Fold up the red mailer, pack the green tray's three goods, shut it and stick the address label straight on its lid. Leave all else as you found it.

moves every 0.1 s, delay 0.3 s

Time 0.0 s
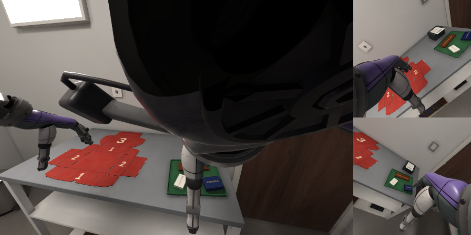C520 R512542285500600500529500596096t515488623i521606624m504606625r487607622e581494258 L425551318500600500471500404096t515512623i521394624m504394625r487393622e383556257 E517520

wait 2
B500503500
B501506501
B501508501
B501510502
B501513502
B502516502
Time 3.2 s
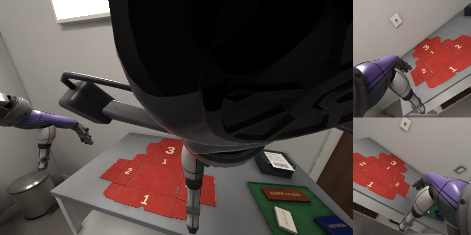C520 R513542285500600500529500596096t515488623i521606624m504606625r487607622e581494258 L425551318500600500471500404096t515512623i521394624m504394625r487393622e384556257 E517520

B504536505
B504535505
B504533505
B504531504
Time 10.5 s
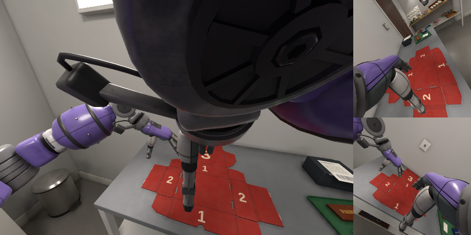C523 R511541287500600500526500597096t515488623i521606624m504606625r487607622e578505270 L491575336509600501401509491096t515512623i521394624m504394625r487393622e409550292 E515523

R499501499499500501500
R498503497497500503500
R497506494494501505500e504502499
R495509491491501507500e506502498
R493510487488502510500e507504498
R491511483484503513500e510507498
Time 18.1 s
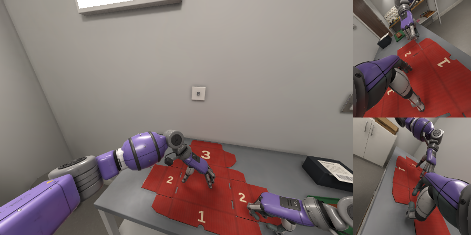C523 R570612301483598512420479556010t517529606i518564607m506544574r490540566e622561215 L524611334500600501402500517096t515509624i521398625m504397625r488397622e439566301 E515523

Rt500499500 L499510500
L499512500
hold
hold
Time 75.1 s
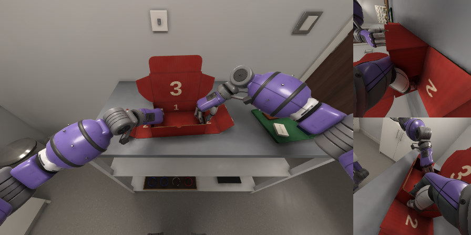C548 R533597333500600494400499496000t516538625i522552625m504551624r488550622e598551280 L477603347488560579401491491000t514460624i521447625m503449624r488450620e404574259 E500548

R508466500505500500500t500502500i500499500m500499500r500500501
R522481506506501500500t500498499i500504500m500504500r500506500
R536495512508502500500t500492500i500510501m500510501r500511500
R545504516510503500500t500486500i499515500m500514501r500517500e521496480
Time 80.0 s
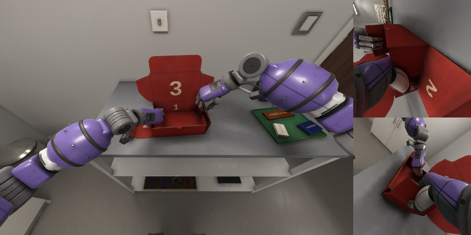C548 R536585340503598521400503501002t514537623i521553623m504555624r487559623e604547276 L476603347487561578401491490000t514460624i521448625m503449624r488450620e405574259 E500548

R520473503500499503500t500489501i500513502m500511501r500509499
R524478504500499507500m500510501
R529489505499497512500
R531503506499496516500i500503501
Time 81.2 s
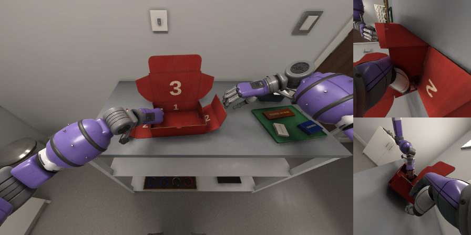C548 R562588343464591518407465492030t515524625i521569625m504569625r488570622e609554268 L476603347487561578401491490000t514460624i521448625m503449624r488450620e404573259 E500548

R500502501500500500500
hold
R498501502t500498500i500502500m500502500r500502500
R489501503501501503500t500495500i500505500m500505500r500505500
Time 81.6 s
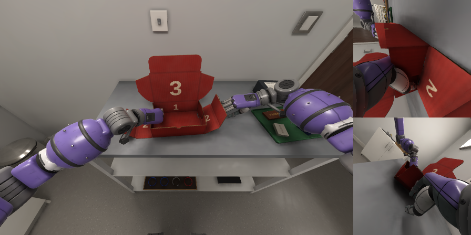C548 R561597343461591518408462492030t515524625i521569625m504569625r488570622e607556268 L476603347487561578401491490000t514460624i521448625m503449624r488450620e405574259 E500548

R480502504502501507500t500498500i500501500m500502500r500502500
R477502504502501510500t500494500i500505500m500506500r500506500
R477501504503502512500t500493500i500507500m500509500r500507500
R478498504504503514500m500511500
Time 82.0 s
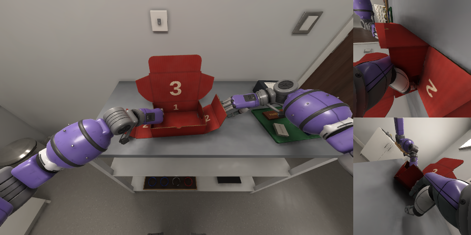C548 R558597343458589519409459493036t515521625i521572625m504572625r488573622e606559268 L476603347487561578401491490000t514460624i521448625m503449624r488450620e405574259 E500548

R481495503504503515500m500509500
R483489504504503514500
R484485504504504513500
R482485504504505511500m500502500e500507493
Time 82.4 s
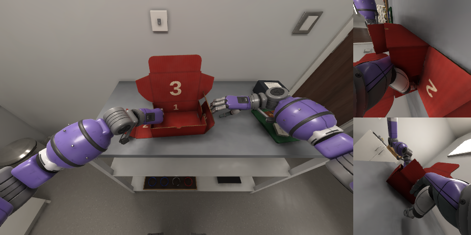C548 R548596345443578525418443493049t515515625i521579625m504580625r488580622e603565267 L476603347487561578401491490000t514460624i521448625m503449624r488450620e405574259 E500548

R480488504504505508500m500497500
R479494504504505505500m500496500
R476500504504505504500i501502500
R478503504504504503500
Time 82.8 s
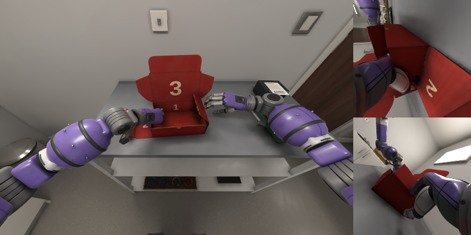C548 R541589346432566533429430494052t515514625i521578625m504584625r488580622e602569264 L476603347487561578401491490000t514460624i521448625m503449624r488450620e405574259 E500548

R480505503503503503500
R488505502502502502500i500501500
hold
R499501502500501500500
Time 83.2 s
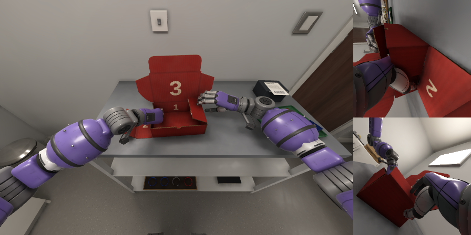C548 R531589348431559541433426494051t515514625i521580625m504580625r488580622e599574263 L476603347487561578401491490000t514460624i521448625m503449624r488450620e405574259 E500548

hold
Ri500499500
R500502501
R499502501501500497500t500505500i499500500m500495500r500495500 Lt506464480i498521489m501507496r500501500
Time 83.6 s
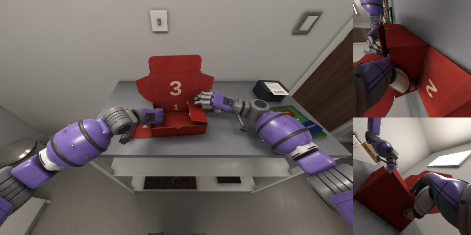C548 R529589348431558543434425494051t515514625i521581625m504580625r488580622e599574262 L476603347487561578401491490000t514460624i521448625m503449624r488450620e405574259 E500548

R498503500503502491500 L497518497502501502500
R497504500505503486500m500495500r500495500 L497518496503500502500
R497504500506504484500t500499500i501500500m500495500r500495500e515484499 L497518496503500502500r500502499
R497504500506504484500t500507499i501496500m500499500r500498500 L497518496504500502500
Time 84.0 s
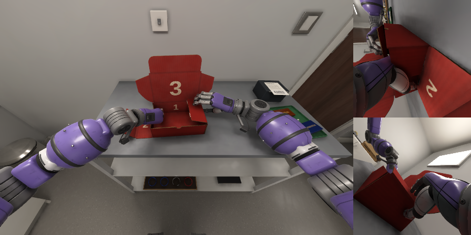C548 R529589348433560544431427494049t515516625i521581625m504577625r488578622e600573261 L476603347487560579401491490000t514460624i521448625m503449624r488450620e404574259 E500548

R497504500506504484500 L497518495505501502500
R497505500506503484500t500508499i500494500m500499500r500499500 L497518495505501502500
R498506499507503484500t500505499i500494500m500497499r500498500 L496518494506500502500
R499507499507503484500t501504499r500497500 L496518494507500502500
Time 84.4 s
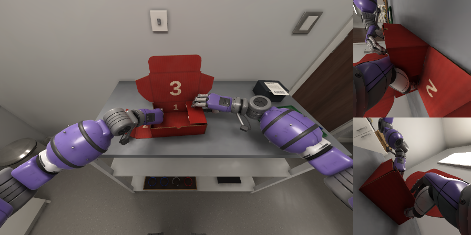C548 R529591347448568552418443493044t515518625i521581625m504574625r488573622e605568261 L476603346486559579401491490000t515460624i521447625m503449624r488451620e405574258 E500548

R499508499508502484500t501504500i500495500m500497500r500497500 L497517494508500502500
R500510500508502484500m500498500 L497517494
R501513500508502485500t500503500i500496500m500498500r500498500 L497517494509501501500
R501515500508501485500t500504499i500495499m500497500r500497500 L497517494510501501500
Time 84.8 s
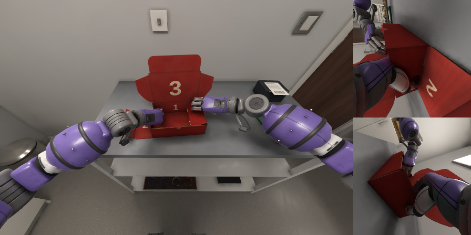C548 R529594347470572563406467492032t515526623i521576625m504571625r488571622e609560262 L476603346485558580401490489000t515460624i522447625m503449624r488451620e404575257 E500548

R501515501506500485500t500505499i500494499m500496500 L497517494510500502500
R501512502503500486500t500505499i500494499r500497500e497498507 L497517495511500502500
R502507502t500505499m500496499 L498517496511501501500
Rt500505499i500494499m500496499
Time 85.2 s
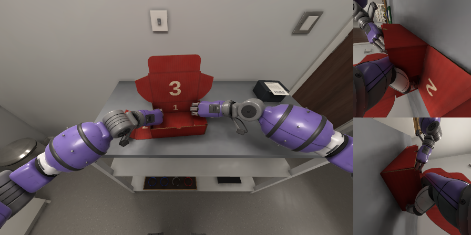C548 R530599347486569571401490491026t515530623i521573625m504569625r488568622e610558264 L476603345484558580401490488000t515460624i522447625m503449624r488451620e404575257 E500548

R503503501500500499500t501505499i500494499m500496499
Ri500493499
R500500501500500500500t501507498i500491499m501493499r500499500 L500500501500500500500
Rt501508497i500490498m501493498
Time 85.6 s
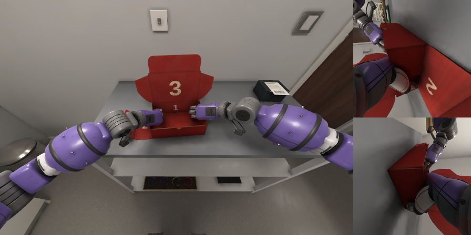C548 R530600347492568573400498491021t515534623i520572625m504568625r488565622e609557265 L475602345483557580401488488000t516460624i522448625m503449624r488451620e404575257 E500548

Rt501511496i500490498m500493498r500498500
Rt501513495i500490498
R500501500t501514495m500494498 L499501500
Rt502515495i500490498m501493498
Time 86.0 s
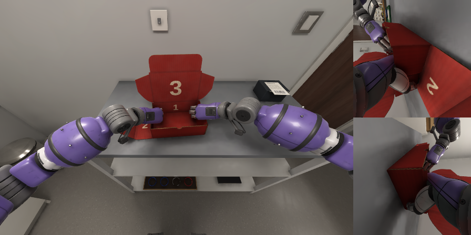C548 R530600347492568573400498491019t516534623i520570625m504566625r488565622e609557264 L476602345483562577402487488000t515460624i522448625m503449623r488451620e405573259 E500548

Rt502513496i500491498m501494498 L499502500
R501502500500500499500t501510497i500493499m500495499r500499500 L498507498508501500500
R503503500500501498500t501511497 L497512496514502500500
Rt502519493i500487497m500492498 L497515495512501502500
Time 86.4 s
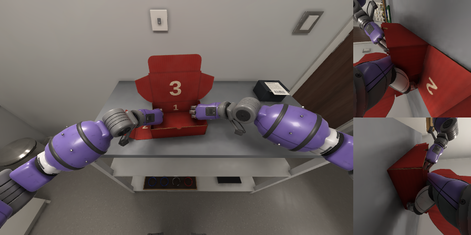C548 R530600347492568573400499491017t515535623i520569625m504566625r488563622e609557265 L476602345483559579401488488000t515460624i522448625m503449623r488450620e405574257 E500548

Rt503519492i500487496m501492497r500496499 L497517496509501502500
Rt504519492i500485496m501490497r500495498
Rt504520492m501490497r500495498
Rt505520492i500486496m500490497r500495498
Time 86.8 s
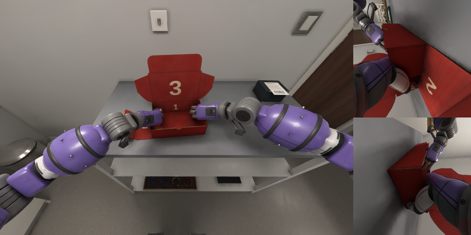C548 R530600347494568573400500491014t514537622i521567625m504565625r488563622e609557265 L475602345484554582401489488000t516460624i522448625m503449624r488450620e404575256 E500548

R501502501499500500500t505522490i499485495m500489496
Rt505524490i499484495m500489496
Rt506525489m501488496
hold
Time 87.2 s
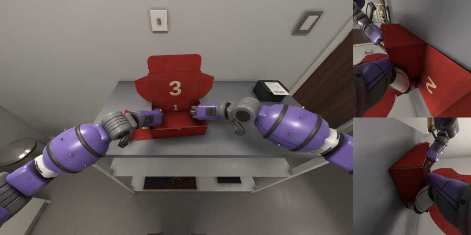C548 R531600347494568573400500491011t514538622i521566625m504564625r487562621e609557265 L475602345483555582401488488000t516460624i522448625m503449624r488450620e404575256 E500548

R500503501t506524489
R501507501t505517493i500489496m500491496r501496499
R501510501501500500500t505512496i500492498m500492497r501497499
R501513501t505509497i500494498m500494497
